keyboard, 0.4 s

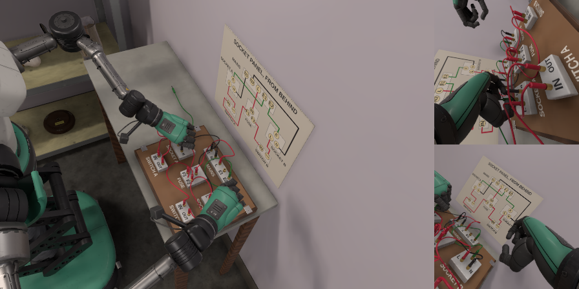R 102 730 346, 35 81 47, 48 -58 66, 5, tips 17 32 106, 18 62 108, 6 44 75, -10 40 66, -21 39 59. L -13 824 585, 48 81 34, -74 15 66, 5, tips 18 -33 107, 18 -62 107, 6 -44 73, -10 -40 65, -21 -40 56. Base. Camera 900, 8 82 57, 99 -10 0

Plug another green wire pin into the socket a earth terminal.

R> x1 L> d8 r17 s16 k12 e3 j8 z2 thumb 0 1 0 little 0 1 3
